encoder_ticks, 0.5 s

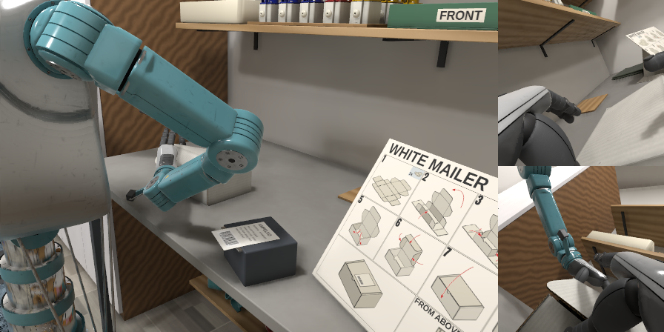R joints 61 27 -122 102 -77 -63 131, 397 40 886, 59 63 -51, 35 37 86, 96, tips 14 4 126, 26 141 101, 4 151 104. L joints 78 39 -103 78 -7 28 96, 531 73 918, -4 -57 -82, -53 71 -47, 96, tips 16 12 122, 21 -106 124, 4 -106 125. Torso joints 336. Base. Camera -221 -882 1269, 67 66 -33, 71 -71 2
2737,2358,665,3211,1172,1334,3538,96,14,4,126,26,141,101,4,151,104,2934,2496,881,2931,1970,2363,3138,96,16,12,122,21,-106,124,4,-106,125,336,0,0,2048

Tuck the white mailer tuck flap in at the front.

2769,2379,675,3261,1168,1323,3530,96,13,0,125,26,143,97,4,151,104,2933,2495,882,2931,1971,2362,3137,96,16,8,123,21,-105,124,4,-106,125,336,0,0,2048
